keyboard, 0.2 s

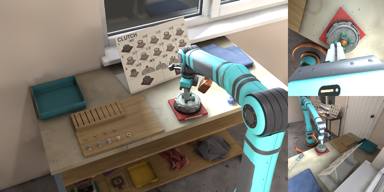R 175 1001 1169, 0 100 0, 34 0 94, 9. Camera 1103, -2 65 76, 100 2 0

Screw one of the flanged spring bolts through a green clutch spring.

> e23 x9
